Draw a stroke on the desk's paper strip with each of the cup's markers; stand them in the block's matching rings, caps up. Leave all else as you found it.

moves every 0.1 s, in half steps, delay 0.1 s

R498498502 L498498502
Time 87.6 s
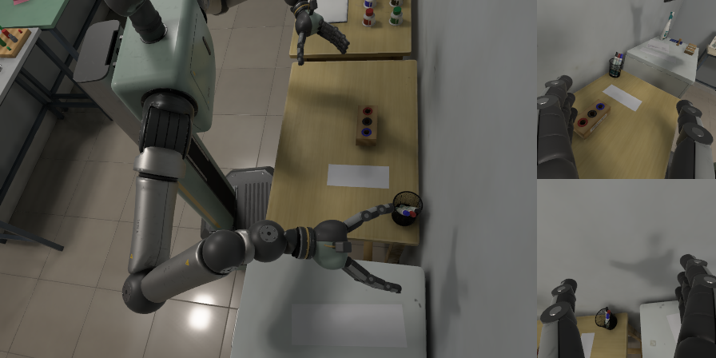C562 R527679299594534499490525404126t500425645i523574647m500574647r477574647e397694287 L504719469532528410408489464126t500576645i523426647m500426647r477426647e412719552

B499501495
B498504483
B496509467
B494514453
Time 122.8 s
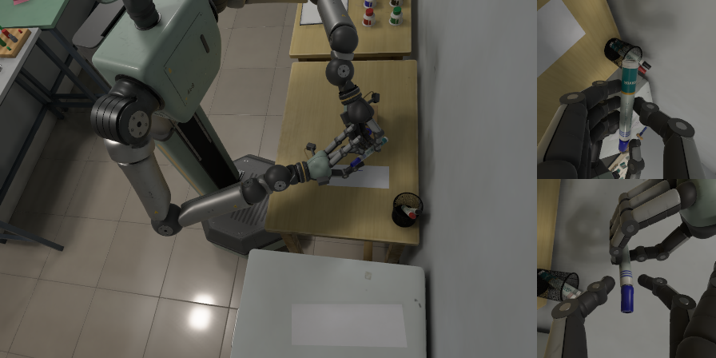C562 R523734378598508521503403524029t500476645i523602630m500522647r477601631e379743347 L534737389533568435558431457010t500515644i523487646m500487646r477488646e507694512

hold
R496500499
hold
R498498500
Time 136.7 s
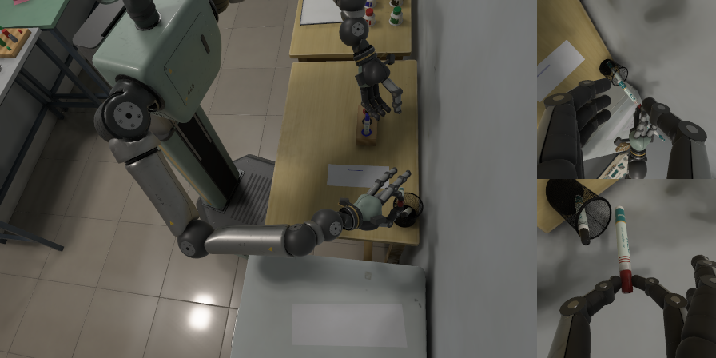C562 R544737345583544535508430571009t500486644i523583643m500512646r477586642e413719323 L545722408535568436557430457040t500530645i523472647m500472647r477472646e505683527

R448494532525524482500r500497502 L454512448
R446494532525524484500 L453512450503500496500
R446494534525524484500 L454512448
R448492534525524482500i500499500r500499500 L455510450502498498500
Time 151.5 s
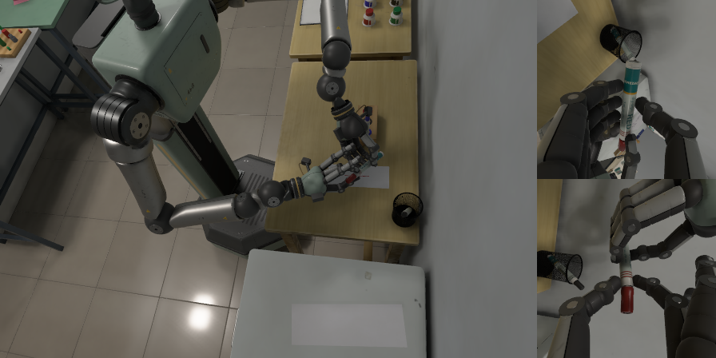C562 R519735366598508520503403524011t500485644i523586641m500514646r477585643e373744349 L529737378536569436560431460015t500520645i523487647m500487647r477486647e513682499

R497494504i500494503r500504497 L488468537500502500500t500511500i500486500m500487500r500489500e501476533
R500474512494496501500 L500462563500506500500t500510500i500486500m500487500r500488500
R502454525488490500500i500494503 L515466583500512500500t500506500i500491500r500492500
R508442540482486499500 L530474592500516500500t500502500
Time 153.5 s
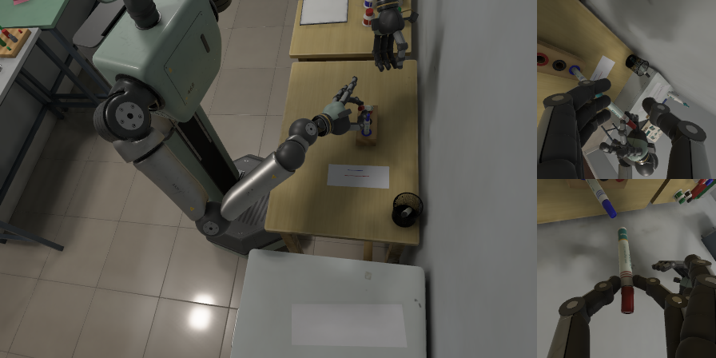C562 R530729419570545556463457582011t500485644i523578645m500514646r477584643e420729339 L555719448506568427538431438040t500530645i523472647m500472647r477472647e492666549

R509506558471478502500
R509508558469478501500 L496498499500502500500
R511512558470478499500
R511524560472478500500
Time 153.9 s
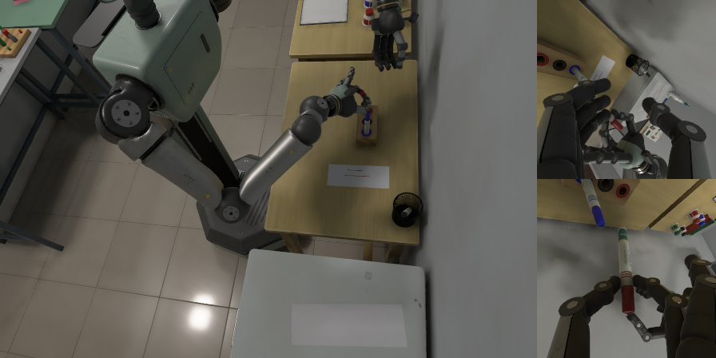C562 R532731432561558555449475582011t500485644i523578645m500514646r477584643e435721345 L555719448505568427537431438040t500530645i523472647m500472647r477472647e492666549

R509540558472478500500
R509560556472478500500
R508572550476482498500
R505566535482488499500
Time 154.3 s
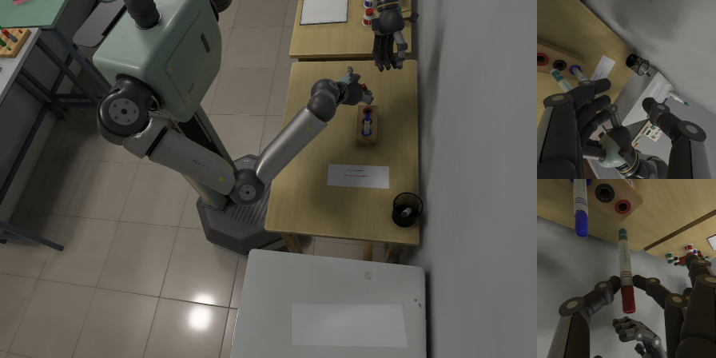C562 R535742445552569551436492576011t500485644i523578645m500514646r477584643e446714355 L555719448505568427537431438040t500530645i523472647m500472647r477472647e492666549

R499550516490494498500
R497524504
R496508499500500500500
hold
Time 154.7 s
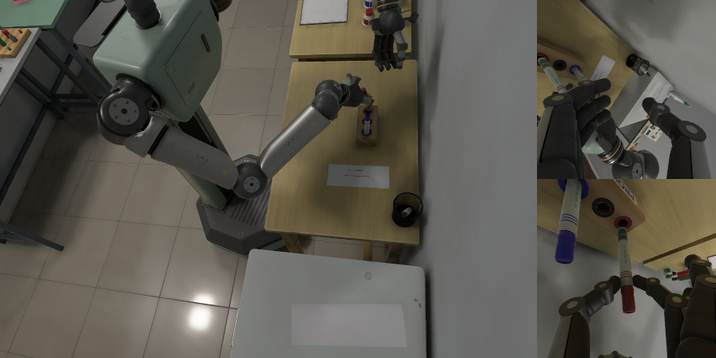C562 R536752448550572548433497574011t500485644i523578645m500514646r477584643e448715359 L555719448505568427537431438040t500530645i523472647m500472647r477472647e492666549

hold
hold
hold
hold
R496494497
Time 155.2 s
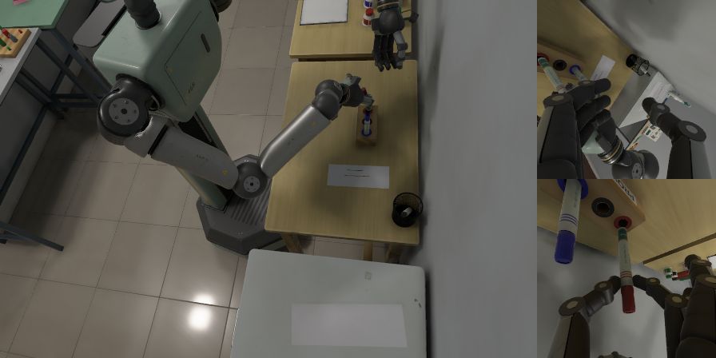C562 R536752448550572548433497574011t500485644i523578645m500514646r477584643e448715360 L555719448505568427537431438040t500530645i523472647m500472647r477472647e492666549

hold
hold
hold
R496506497504498501500
R494514497506498501500
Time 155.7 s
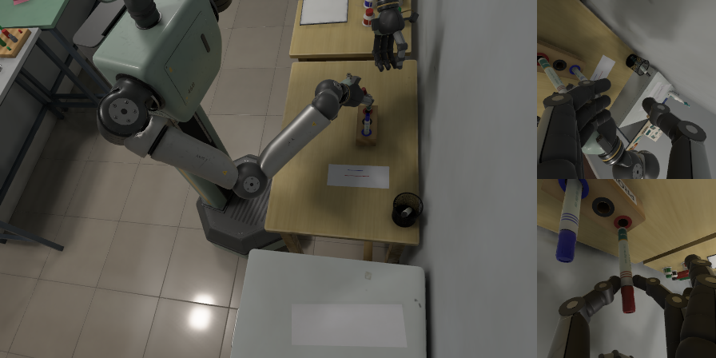C562 R536752448550572549433497574011t500485644i523578645m500514646r477584643e448714359 L555719448505568427537431438040t500530645i523472647m500472647r477472647e492666549

R495514495
R494510497
R494510497
R494510497500500502500
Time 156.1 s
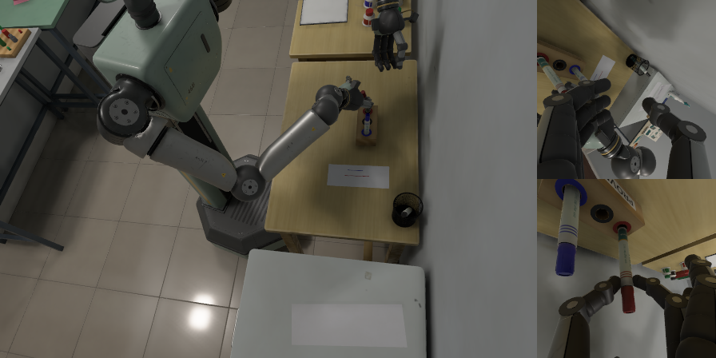C562 R535755448549571551432495573011t500485644i523578645m500514646r477584643e446716358 L555719448505568427537431438040t500530645i523472647m500472647r477472647e492666549

R505508507491500509500
R517504519481500517500
R522510526476500523500
R521520524476500521500
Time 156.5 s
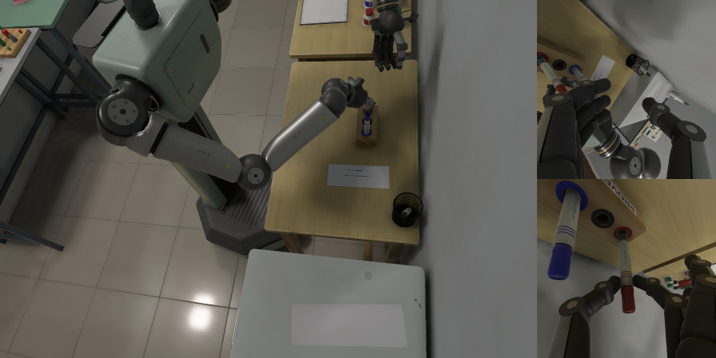C562 R538757450543579544432495574011t500485644i523578645m500514646r477584643e451712364 L554719448505568427537431438040t500530645i523472647m500472647r477472647e492666549

R512530514484500514500
R503530505493502507500
R498518498
R496504497500500500500
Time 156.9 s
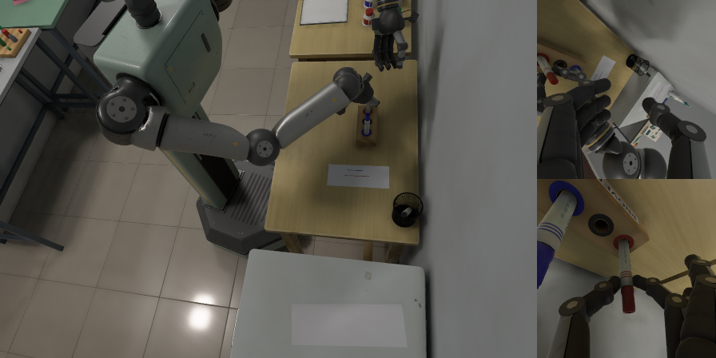C562 R540764453535587536433496574011t500485644i523578645m500514646r477584643e458704377 L555719448505568427537431438040t500530645i523472647m500472647r477472647e492666549

hold
hold
R498496500t500510496m500484493r500504498
Rt500503499m500495498r500501499
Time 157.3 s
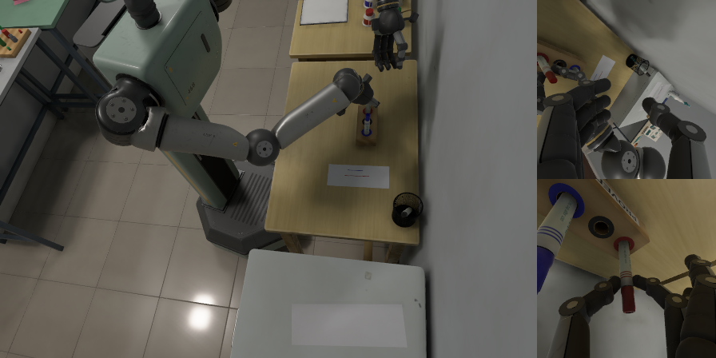C562 R540764453535587536433496574011t500485644i523578645m500514646r477584643e458704378 L555719448505568427537431438040t500530645i523472647m500472647r477472647e492666549

Rt500499500m500501500r500499500
R496496499r500499501
Rt500499500
R496492499t500499500m500500499
R493472495t500497500i500504498m500503500r500502499
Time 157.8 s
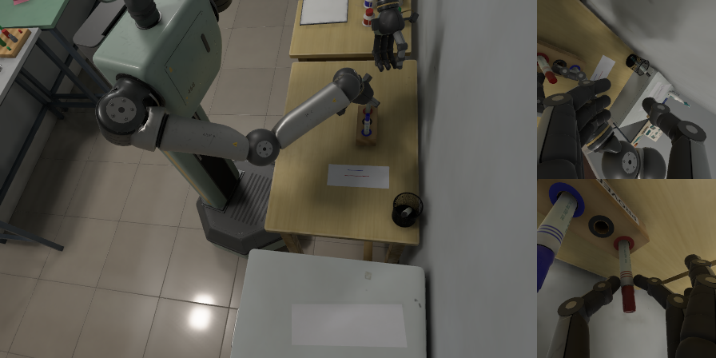C562 R540764453535587536433496574015t500483645i523578645m500516647r477584643e458704378 L555719448505568427537431438040t500530645i523472647m500472647r477472647e492666549

R490448486500502500500t500492500i500511494m500507500r500508495
R490432462504508501500t500489500i500516491m500510500r500512491
R494430438508516501500t500488500i500516490m500511500r500509494
R498452413512526502500i500513491r500511491
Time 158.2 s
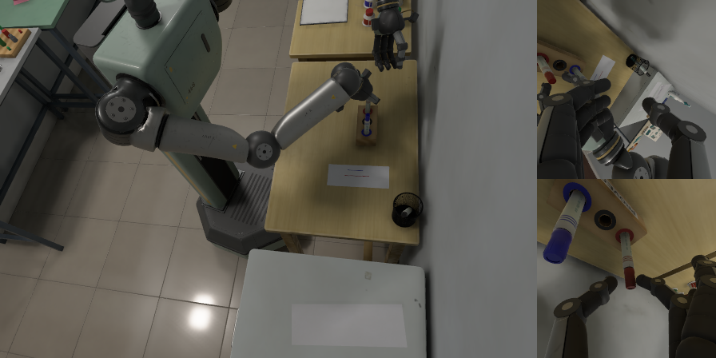C562 R539754449536586536435496576027t500477645i523587640m500522646r477590639e458702373 L555719448505568427537431438040t500530645i523472647m500472647r477472647e492666549

R500478397514532502500i500509493m500505500e470530434
R503498393516534503500r500506495
R505506393516534501500i500503497r500504496
R503508391514534500500t500499500
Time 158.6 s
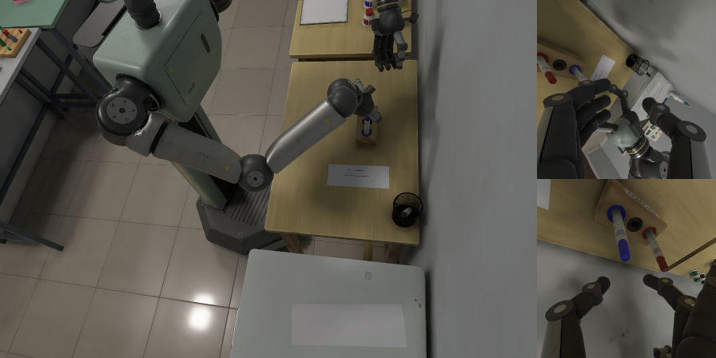C562 R540748429543583536453486587043t500469645i523601631m500529647r477600631e452708359 L554719447505568427537431438040t500530645i523472647m500472647r477472647e492666549

R501508391514534502500
R503508393516534503500i500503497
R503508393516536501500i500503498
R503508393516534501500
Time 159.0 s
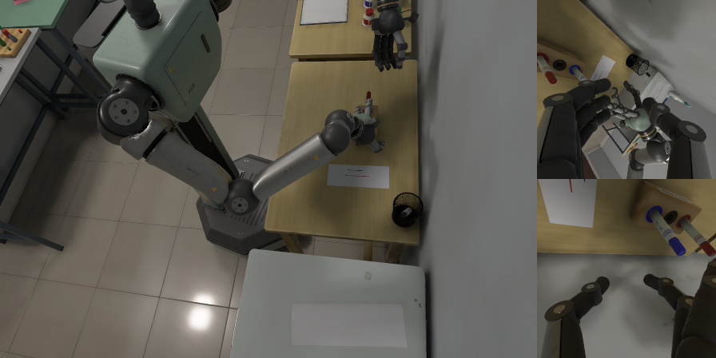C562 R541750405551580533477475594044t500469645i523599632m500530646r477602629e442714346 L554719448505568427537431438040t500530645i523472647m500472647r477472647e492666549

R503508391514534500500i500503497
R503506391514536500500
R503506395516534501500i500501499
R503508391516534503500
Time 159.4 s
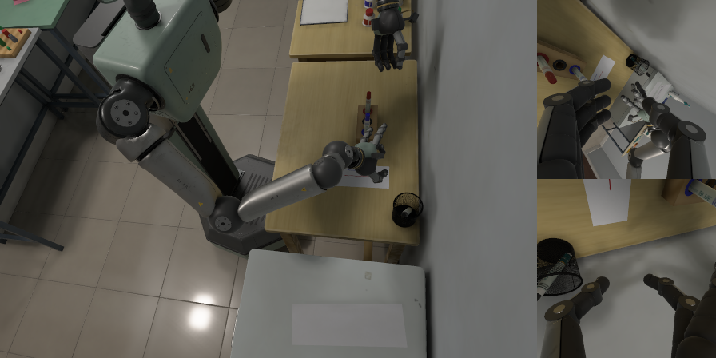C562 R542752381558576527503464593044t500469645i523602629m500530646r477602629e432717336 L554719448505568427537431438040t500530645i523472647m500472647r477472647e492666549

R505508393514534502500
R505508395514534500500
R504506401514532500500
R501504417512526500500
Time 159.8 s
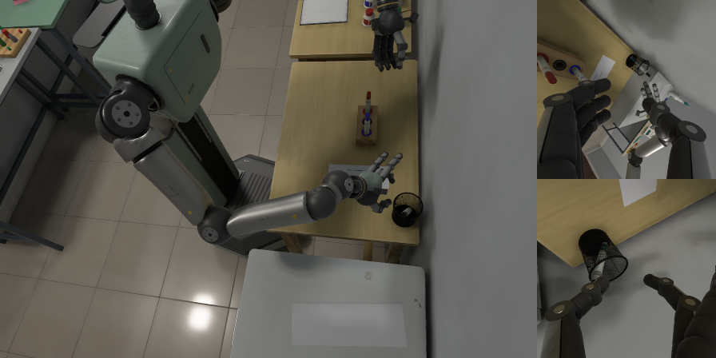C562 R544754358564574521526454585044t500469645i523603629m500530646r477602629e425718330 L555719448505568427537431438040t500530645i523472647m500472647r477472647e492666549

R499502441508520499500
R498500471
R500498490
R498498500500500500500
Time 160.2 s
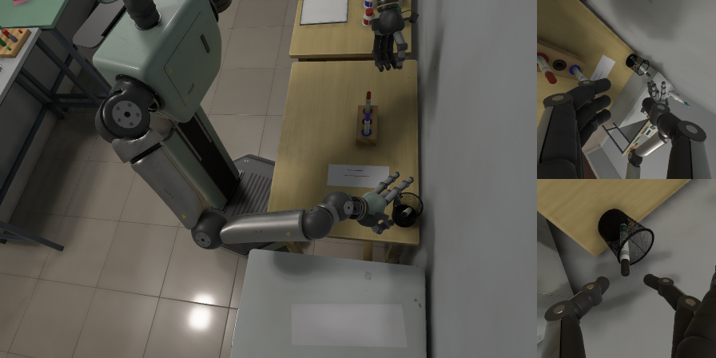C562 R544755344566573516538449577044t500469645i523603629m500530646r477602629e422718328 L554719448505568427537431438040t500530645i523472647m500472647r477472647e492666549

hold
R498500502t500502500m500498500
R504508501t500505500m500495500
R512516502
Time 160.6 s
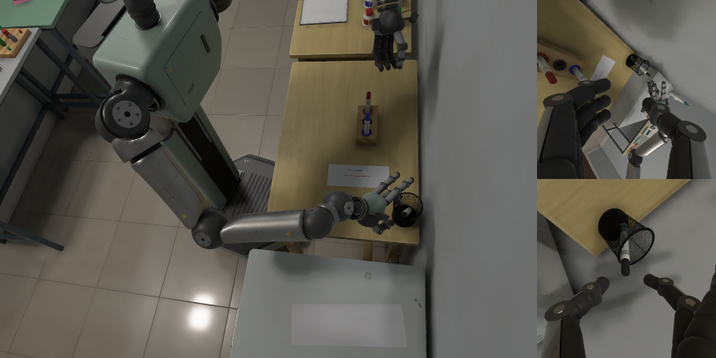C562 R544755344566573516538449577042t500469645i523603629m500529646r477602629e422718328 L554719448505568427537431438040t500530645i523472647m500472647r477472647e492666549

R521524505t500505500m500495500
R525528506t500505500m500495500
R521526505t500505500m500495500
R514518502498502500500t500505500m500495500
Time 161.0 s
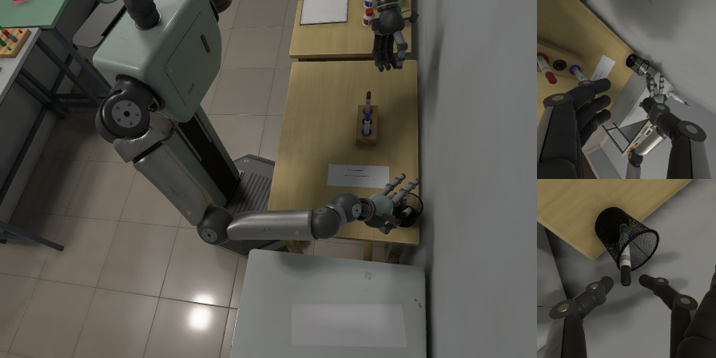C562 R550761346566573516538449577031t500475645i523603629m500523646r477602629e426718331 L555719448505568427537431438040t500530645i523472647m500472647r477472647e492666549

R508508501t500505500m500495500
R502502500t500505500m500495500
R498500500t500505500m500495500
Rt500505500m500495500
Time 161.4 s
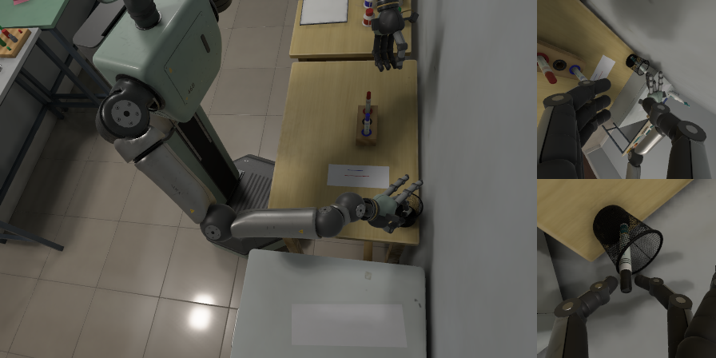C562 R552763346566574515539449577019t500480645i523603629m500517646r477602629e428717332 L554719448505568427537431438040t500530645i523472647m500472647r477472647e492666549

Rt500504500m500495500
Rt500504500m500495500
Rt500501500m500499500
Rt500503498i500498502m500494497r500499502
R496494497t500507497i500494505m500488495r500497503
